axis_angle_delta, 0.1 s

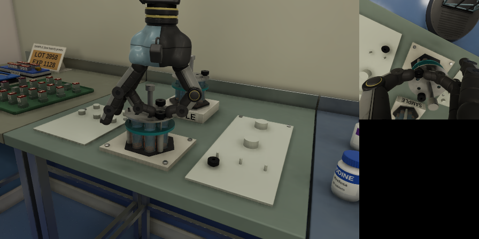R 382 -320 93, 0 0 -100, -14 99 0, 17, tips 0 -22 157, 30 103 173, 0 19 159, -30 100 175. Camera -119 -462 295, 91 18 -37, 21 -98 4

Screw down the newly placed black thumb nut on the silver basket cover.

position: 0.0 0.0 0.0; rotation: 0.31 -0.07 0.95 0.4; gripper: 0.2; thumb: 0.0 0.5 -0.2; index: 0.0 -0.2 0.1; middle: 0.0 -0.9 -0.4; ring: 0.0 -0.1 0.1
